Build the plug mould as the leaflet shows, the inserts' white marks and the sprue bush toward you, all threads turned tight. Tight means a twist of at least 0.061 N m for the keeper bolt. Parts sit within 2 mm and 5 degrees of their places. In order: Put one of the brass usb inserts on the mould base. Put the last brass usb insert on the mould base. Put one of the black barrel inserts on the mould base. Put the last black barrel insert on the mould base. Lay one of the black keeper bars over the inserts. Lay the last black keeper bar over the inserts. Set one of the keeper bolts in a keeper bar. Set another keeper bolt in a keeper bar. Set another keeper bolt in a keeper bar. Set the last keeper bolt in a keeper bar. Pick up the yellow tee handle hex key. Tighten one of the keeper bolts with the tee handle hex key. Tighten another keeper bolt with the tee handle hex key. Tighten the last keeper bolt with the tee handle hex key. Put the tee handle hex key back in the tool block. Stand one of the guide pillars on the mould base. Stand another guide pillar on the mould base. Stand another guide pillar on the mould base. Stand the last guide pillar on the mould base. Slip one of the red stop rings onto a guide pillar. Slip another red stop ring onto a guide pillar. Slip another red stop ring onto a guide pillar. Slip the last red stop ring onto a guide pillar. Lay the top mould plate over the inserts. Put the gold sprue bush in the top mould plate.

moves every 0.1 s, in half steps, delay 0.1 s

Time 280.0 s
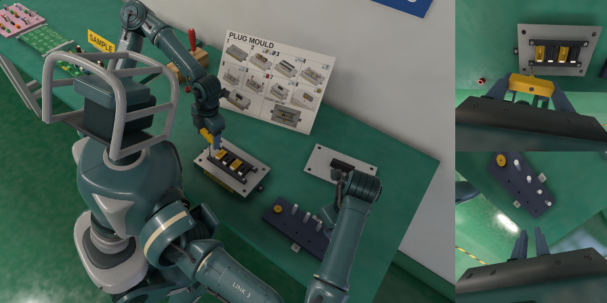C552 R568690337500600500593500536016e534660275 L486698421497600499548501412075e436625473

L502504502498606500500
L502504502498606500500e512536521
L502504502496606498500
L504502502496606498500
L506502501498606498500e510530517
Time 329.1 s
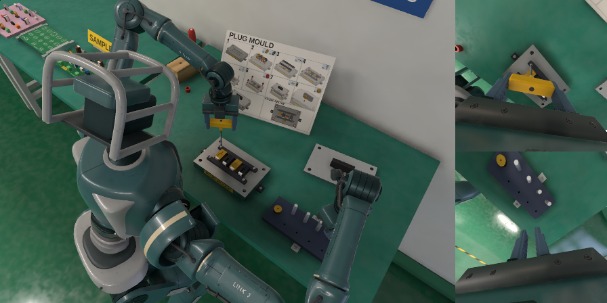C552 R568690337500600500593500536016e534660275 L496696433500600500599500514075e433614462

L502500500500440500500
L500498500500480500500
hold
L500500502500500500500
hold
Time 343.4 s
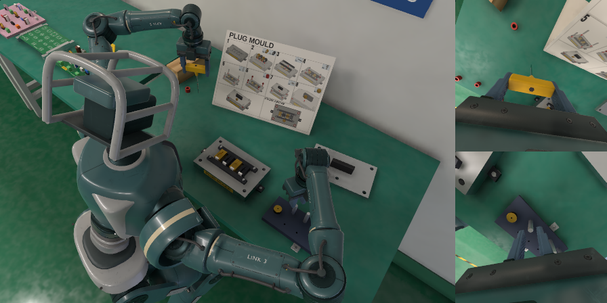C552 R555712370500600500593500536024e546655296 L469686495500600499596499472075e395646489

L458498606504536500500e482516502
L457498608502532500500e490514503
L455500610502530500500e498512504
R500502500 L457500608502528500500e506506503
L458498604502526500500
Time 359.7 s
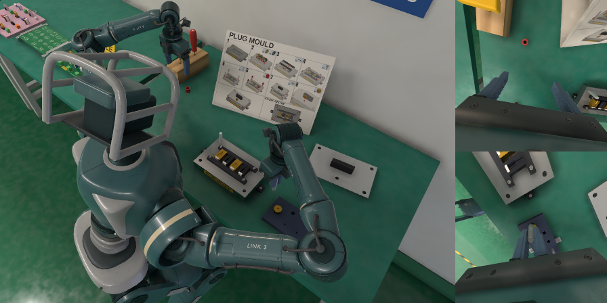C552 R531700384500600500580500559011e547645313 L453690501500600500575500434090e383657489

R397510568e495470598
R399508569e486472605
R399508569e478474606
R397508570
R399508569
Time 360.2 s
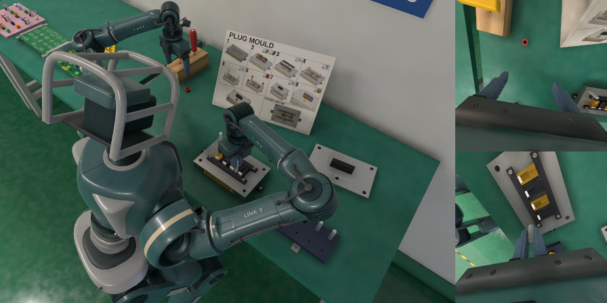C552 R503702402500600500580500559011e542637343 L453690501500600500575500434090e383658489

R401510565
R410512560
R431526548
R453538534
R476540518e483508531
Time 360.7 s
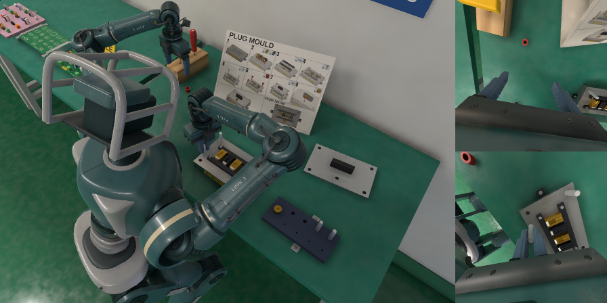C552 R479708417500600499580501559011e530637366 L453690501500600500575500434090e383658489

R493532505502498500500
R500518502
hold
R500500500
hold
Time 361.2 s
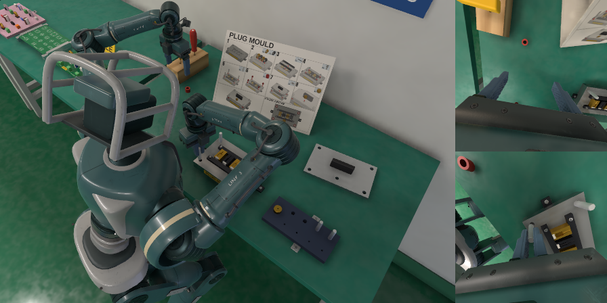C552 R477713419500600500580500560011e529638368 L453690501500600500575500434090e383658489

hold
hold
R500500500
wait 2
R500502500
R502506500
R502510502
R502510502500500498500
R500510500
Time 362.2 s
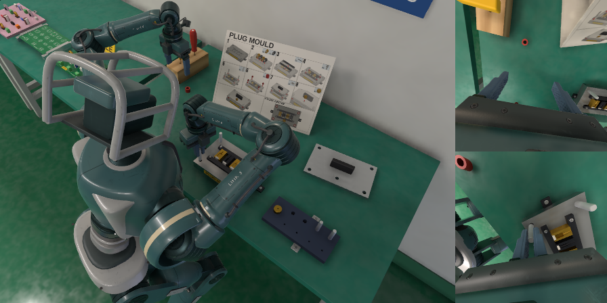C552 R478715419500600500580500560011e529639369 L453690501500600500575500434090e383658489

R500510500
R500510500
R500510500
R500510500
R500510500
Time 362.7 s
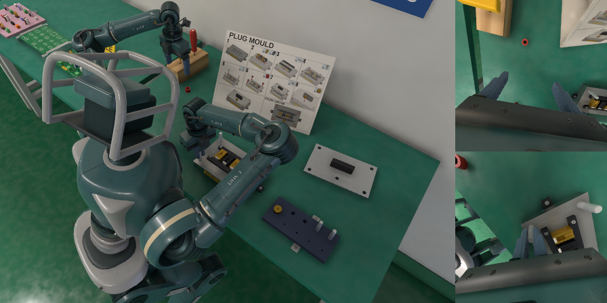C552 R478718419500600500580499560011e529640370 L453690501500600500575500434090e383658489

R500510500
R500506500
R500506500
R500500500
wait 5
R500500500500500500510
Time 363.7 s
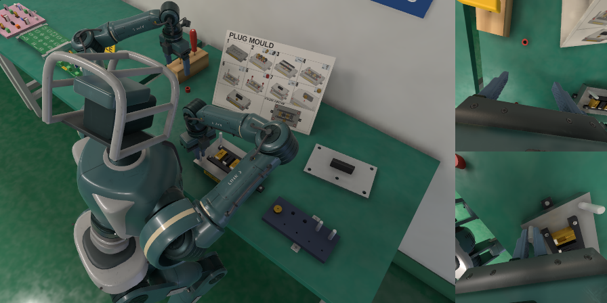C552 R478719419500600500580499560011e529640370 L453690501500600500575500434090e383658489

hold
hold
hold
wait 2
R500478500
R502452498
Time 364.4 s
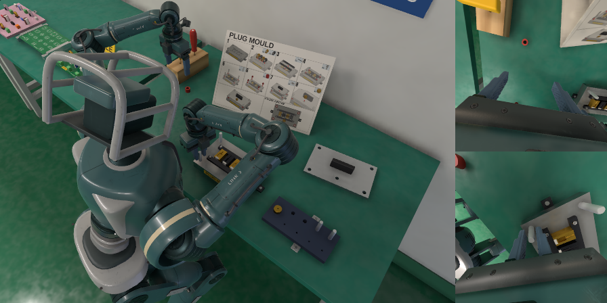C552 R478718419500600500580500560021e529640369 L453690501500600500575500434090e383658489

R511424495
R521410488498500500503
R549422467
R577450447
R594480437500502502500
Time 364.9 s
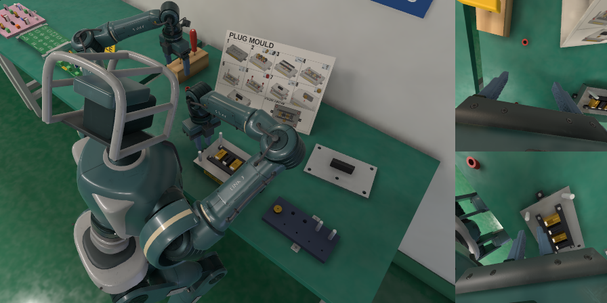C552 R486698414501600500580500560024e535634354 L453690501500600499575499434090e383658489

R601500433e550518394
R599510431
R601510429
R599510431
R599510431
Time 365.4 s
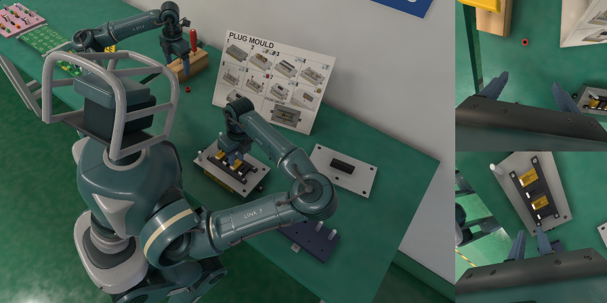C552 R514698395500600501581500559024e547642324 L453690501500600500575499434090e383657489

R601510431e503532404
R601510431
R601508433
R601510431
R603510432498502500500
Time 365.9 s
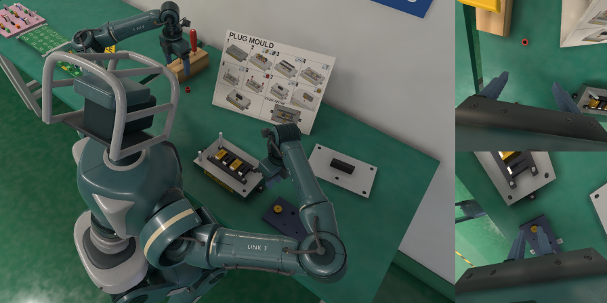C552 R541700377499600501581500559024e546652300 L453690501500600500575499434090e383658489

R601510433e485524446
R597510435
R590512438498500498500
R569526452
R547538468
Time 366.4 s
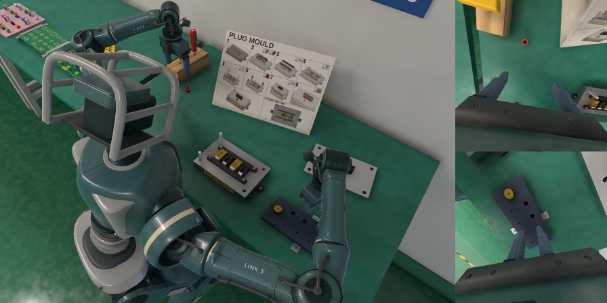C552 R567704359499600500581501559024e543659288 L453690501500600500575500434090e383658489

R526540484
R509532495
R500518500
hold
hold
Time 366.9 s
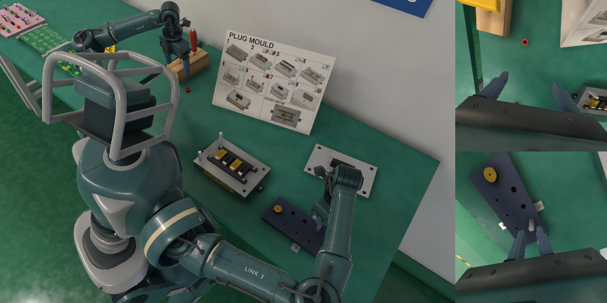C552 R572712356500600500581500559024e543662287 L453690501500600500575500434090e383658489

hold
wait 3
R502520502
R502540502
R502544502
R500538500
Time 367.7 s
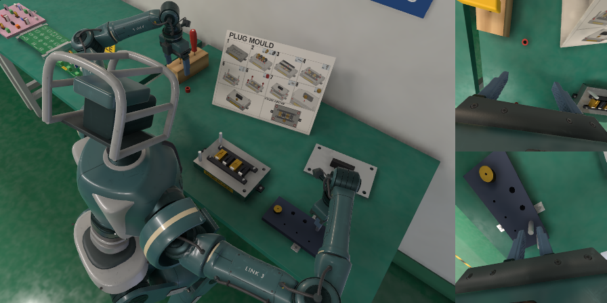C552 R572717356500600499581501559024e543664287 L453690501500600500575500434090e383658489

R500522500
hold
hold
R500500500500500500476
hold
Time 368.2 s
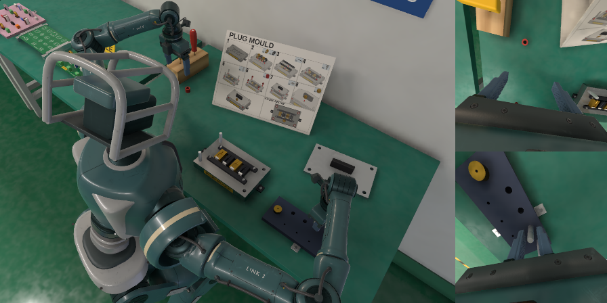C552 R572721357500600500581500558021e544665287 L453690501500600500575500434090e383658489

hold
hold
hold
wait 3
R500476500e498486500
R498450504
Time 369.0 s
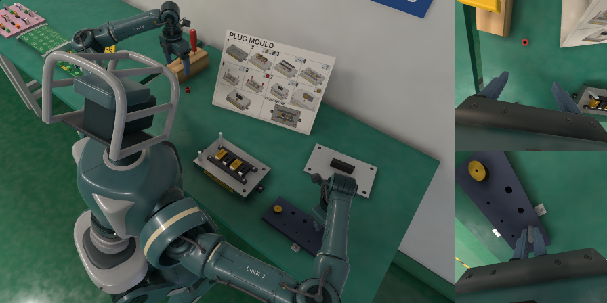C552 R572721356500600499581501558011e543663287 L453690501500600500575500434090e383657489

R486426521
R472418542
R453438568
R439470589e520464566
R430494600e521468578
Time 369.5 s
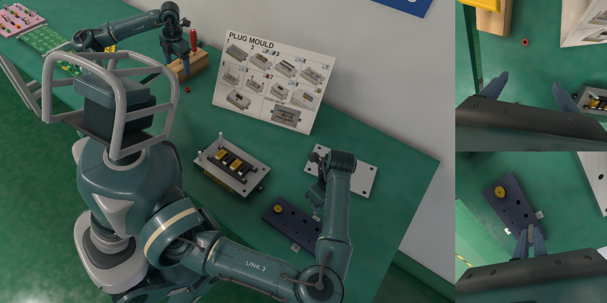C552 R564703368500600499581500559011e546655298 L453690500500600500575500434090e383657489

R428504602e518474584
R428508600e513478592
R430508600
R432508598
R437510590
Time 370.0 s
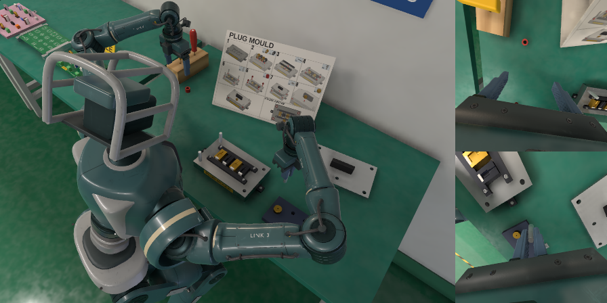C552 R544704396500600499581501559011e549649324 L453690501500600500575500434090e383658489

R449524571
R465538547
R484540523e499508528
R495534508500500500500
R500518500
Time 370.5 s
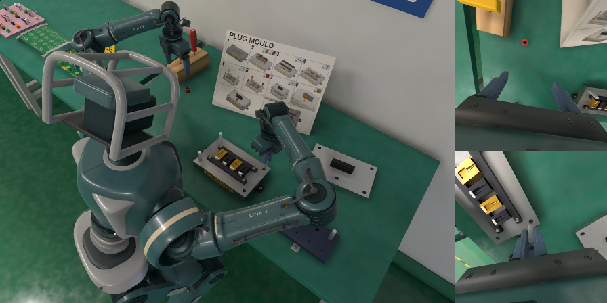C552 R534712410500600499581501558011e549651337 L453690501500600500575500434090e383657489

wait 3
R500500500
hold
hold
R500502500
R500506502500500498500
R500508502
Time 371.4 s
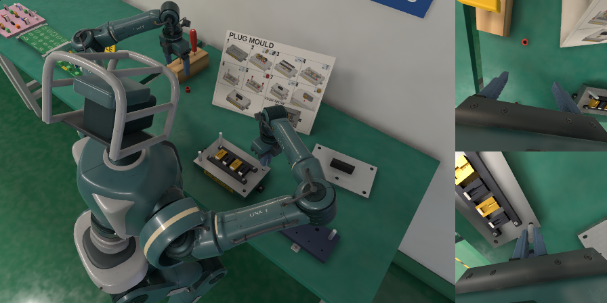C552 R534715410500600499581500558011e549651338 L453690501500600500575500434090e383657489

R500510500
R500510500
R500510500
R500510500
R500510500
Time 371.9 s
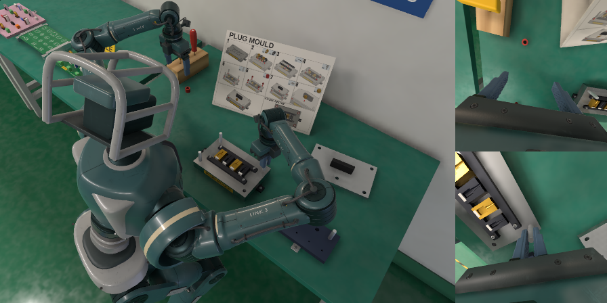C552 R534717410500600499581500558011e549653338 L453690501500600500575500434090e383657489

R500510500
R500510500
R500506500
R500506500
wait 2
R500504500500500500510
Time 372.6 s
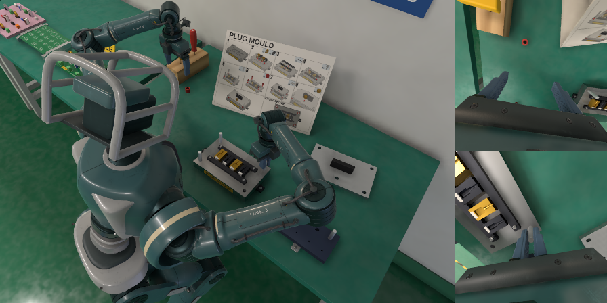C552 R534719410501600499581500558011e550653338 L453690500500600500575500434090e383657489

R500502500
R500498500
hold
hold
hold
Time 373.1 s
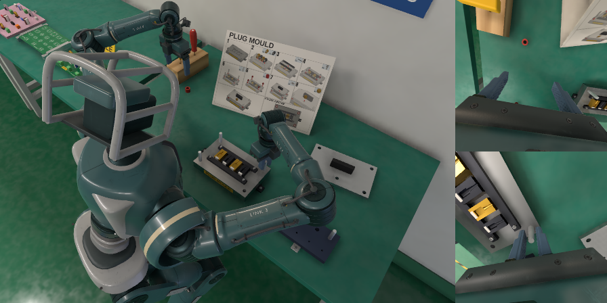C552 R534719410501600499581500558021e550653338 L453690501500600500575500434090e383657489

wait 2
R500478500 L503516512500500500460
R502452498500500500503 L507536527500498500460
R509424489 L510558541500496500460
R521410474 L513574553500494500460
R543434446 L515578558500492500500
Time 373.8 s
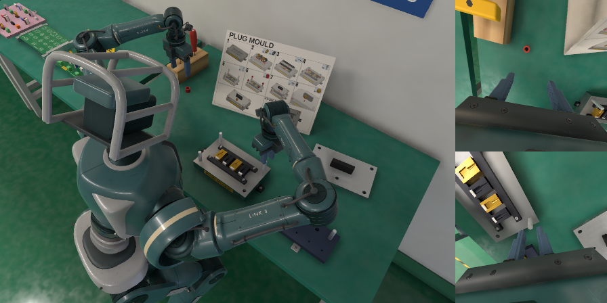C552 R536704407501600499581500559024e548648334 L455702509500600499577500436059e384660490

R564466418e503498410 L515580554502494500500
R572492402e502512400 L512570537
R572504402e497522403 L508560523502498498500
R574508403500500502500e493526409 L503546510
R576510401e488530412 L502532504
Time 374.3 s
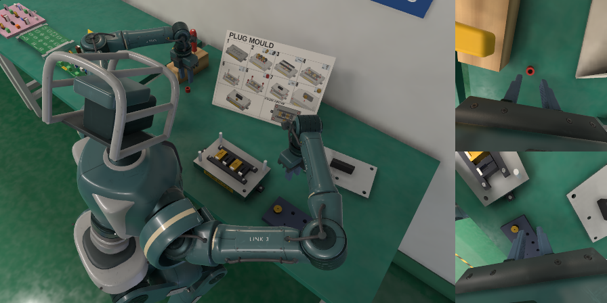C552 R555700382500600500581500559024e548651308 L457720518500600500579500439037e387663492

R576510401e483528422 L502516500
R574510403e480526432
R571508404e480524440
R567510412e482522452
R550524435e487520467
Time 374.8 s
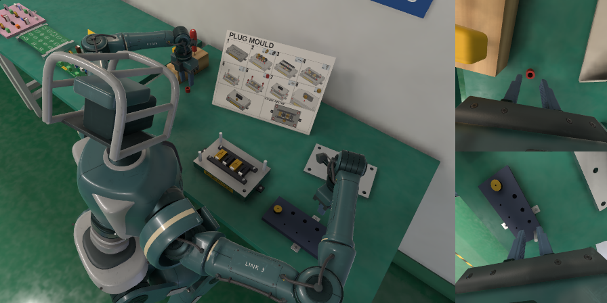C552 R575703356500600500581500559024e543659289 L457722518500600501579500439037e387663492

R534540455
R518540476
R507532491
R500518498
R500506502
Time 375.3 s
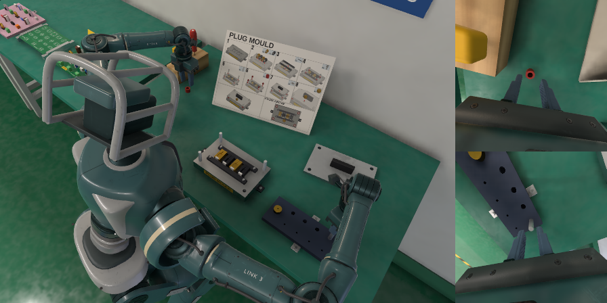C552 R580711349500600500581500558024e542662285 L457722518500600501579500439037e387663492

hold
hold
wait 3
R500520500500498500500
R500540500
R500544498
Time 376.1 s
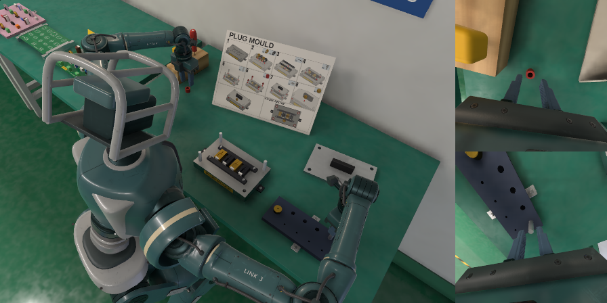C552 R580716350500600500581500559024e542664285 L457722518500600501579500439037e387663492

R500538500
R498522500
hold
hold
R502500500500500500476
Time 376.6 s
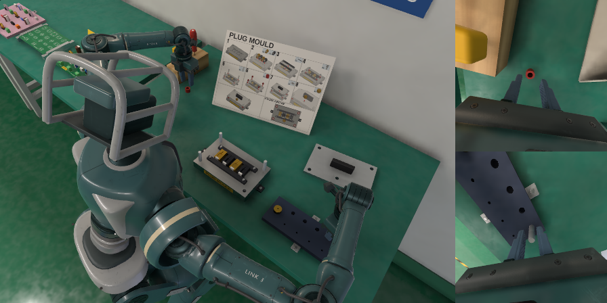C552 R580721349500600500581500559024e542665285 L457722518500600501579500439037e387663492

hold
hold
hold
hold
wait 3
R500478502
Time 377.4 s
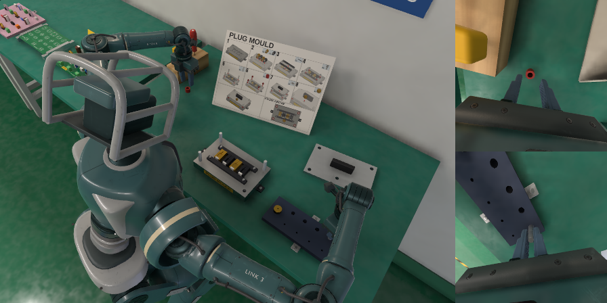C552 R580721349500600500581500559011e542665285 L457722518500600501579500439037e387663492

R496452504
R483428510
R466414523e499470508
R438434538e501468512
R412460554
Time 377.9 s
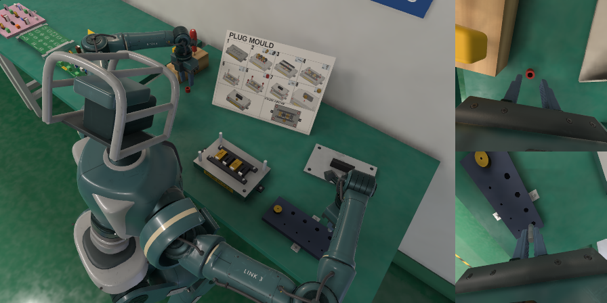C552 R575705353500600500581500559011e542659287 L457722518500600501579500439037e387663492

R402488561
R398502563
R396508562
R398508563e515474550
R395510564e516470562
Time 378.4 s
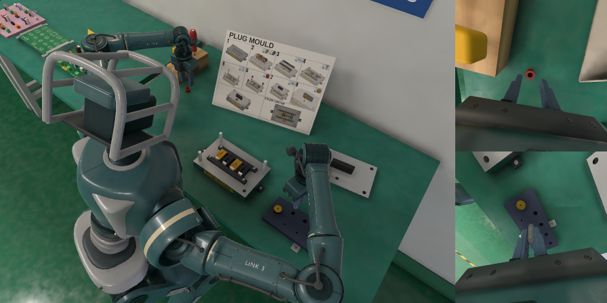C552 R547703369500600499581500559011e546654297 L457722518500600501579500439037e387663492

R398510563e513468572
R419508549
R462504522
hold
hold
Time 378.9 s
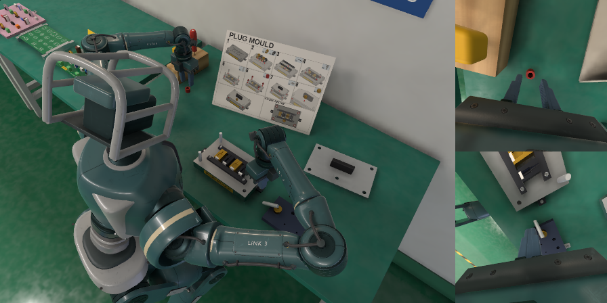C552 R528704381500600499581500559000e548649309 L457722518500600501579500439037e387663492

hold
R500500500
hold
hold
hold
